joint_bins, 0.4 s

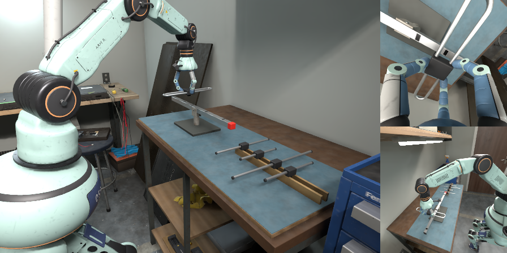R joints -47 37 67 -9 69 -58, 410 442 164, 2 0 -100, -31 95 -1, 47, tips 0 -38 146, 24 14 146, -25 14 146. Torso joints 230. Base. Camera 215 -677 396, 17 92 -35, 98 -18 0

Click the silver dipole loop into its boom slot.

124 124 147 127 114 134 58 128 128 128 128 128 128 128 128 128 128 128 128 128
